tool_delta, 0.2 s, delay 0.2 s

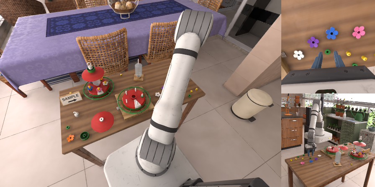R 242 686 604, 0 100 0, 96 0 27, 35. Base. Head -31 52. Camera 740, 0 79 62, 100 0 0

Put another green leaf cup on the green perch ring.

R502508502499501501500 B500500500 E500500
